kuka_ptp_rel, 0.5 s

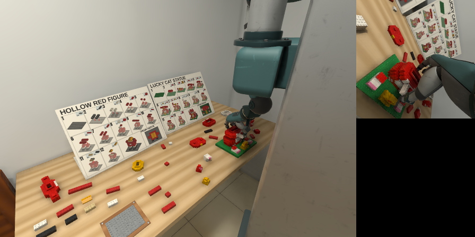R joints -45 81 120 -64 -34, 333 261 82, 36 -12 -92, 32 95 0, 54, tips 15 -1 124, 16 92 125, 6 45 63. Torso joints 978. Base. Camera -405 129 533, 75 47 -47, 52 -85 -3

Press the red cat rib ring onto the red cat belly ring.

PTP_REL {A1 -0.05, A2 0.42, A3 -0.99, A4 0.99, A5 0.51}
GRIP(39.3)
